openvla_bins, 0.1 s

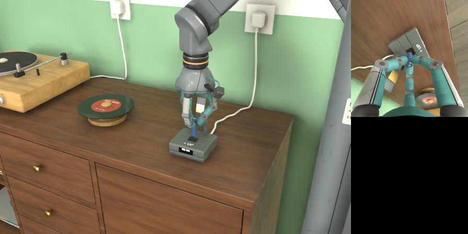R 47 9 889, 0 87 50, -100 3 -4, 9, tips 0 -13 146, 12 7 146, -10 6 146. Camera 512, -2 -88 -47

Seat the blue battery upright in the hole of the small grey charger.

128 129 129 128 128 128 0 128 128 128 128 128 128 128 128 128
